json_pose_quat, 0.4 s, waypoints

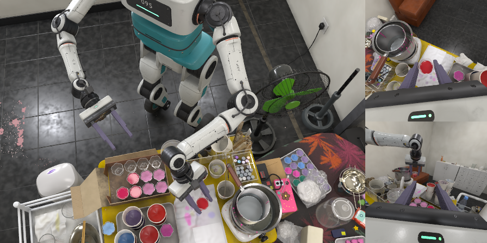R 549 155 265, 28 95 -14, 96 -28 0, 64. L 558 515 179, 9 53 -84, 99 -17 0, 48. Camera 792 590 1347, -36 -25 -90, -56 83 0
{"right": {"position": [0.549, 0.155, 0.265], "rotation": [0.394, -0.603, -0.453, -0.525], "gripper": 0.064}, "left": {"position": [0.558, 0.515, 0.179], "rotation": [0.182, -0.733, -0.619, -0.215], "gripper": 0.048}}

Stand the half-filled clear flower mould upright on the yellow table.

{"left": {"position": [0.549, 0.547, 0.106], "rotation": [0.202, -0.655, -0.703, -0.188], "gripper": 0.046}}
